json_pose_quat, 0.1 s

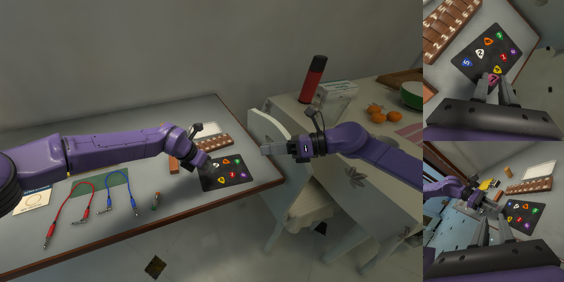R 499 -245 199, 40 83 -39, 68 -56 -47, 23. L 555 -78 84, 16 -50 -85, -77 -60 21, 25. Camera 133 -15 590, 74 -13 -67, -17 -98 0
{"right": {"position": [0.499, -0.245, 0.199], "rotation": [0.406, -0.800, -0.239, -0.372], "gripper": 0.023}, "left": {"position": [0.555, -0.078, 0.084], "rotation": [0.205, 0.876, -0.396, 0.182], "gripper": 0.025}}

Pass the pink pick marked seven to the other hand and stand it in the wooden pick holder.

{"right": {"position": [0.529, -0.197, 0.196], "rotation": [0.393, -0.850, -0.167, -0.307]}, "left": {"position": [0.552, -0.073, 0.100], "rotation": [0.258, 0.831, -0.425, 0.250], "gripper": 0.024}}
